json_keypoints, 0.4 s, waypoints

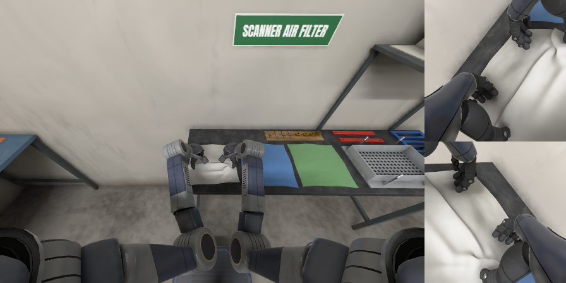R 538 -88 18, -2 -1 -100, 93 36 -2, 60, tips 15 9 124, 21 84 126, 4 84 126, -13 85 122, -27 87 109. L 532 76 18, -2 1 -100, -92 38 2, 60, tips 15 -9 125, 21 -84 125, 4 -85 125, -13 -85 122, -26 -84 111. Base. Head 0 49. Camera 112 0 649, 66 0 -75, 0 -100 0
{"right": {"points": [539.8, -87.0, 137.5, 500.2, -102.7, 18.4, 574.8, -73.7, 16.6], "thumb": [15.1, 9.0, 124.2], "index": [20.8, 84.0, 125.6], "middle": [4.1, 84.1, 125.6], "ring": [-12.7, 84.7, 121.6], "little": [-27.5, 86.6, 109.2]}, "left": {"points": [535.1, 74.6, 137.6, 495.5, 91.4, 18.6, 569.4, 60.7, 16.6], "thumb": [15.1, -9.5, 124.6], "index": [21.3, -84.1, 125.0], "middle": [3.7, -84.9, 125.2], "ring": [-12.6, -84.8, 121.9], "little": [-26.3, -83.6, 110.7]}, "base": [0.0, 0.0, 0.000], "head": [0.001, 0.850]}

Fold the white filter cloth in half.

{"right": {"points": [540.5, -87.2, 135.6, 501.1, -102.8, 16.5, 575.4, -74.0, 14.8], "thumb": [15.4, 9.6, 124.2], "index": [21.4, 84.0, 124.7], "middle": [4.1, 84.3, 125.7], "ring": [-12.7, 84.4, 121.5], "little": [-27.6, 86.5, 109.1]}, "left": {"points": [534.7, 74.4, 133.2, 495.1, 91.3, 14.2, 569.1, 60.5, 12.2], "thumb": [15.2, -9.1, 124.6], "index": [21.4, -84.3, 125.0], "middle": [3.7, -84.7, 125.2], "ring": [-12.6, -85.5, 121.9], "little": [-27.2, -87.0, 108.9]}, "base": [0.0, 0.1, 0.000]}
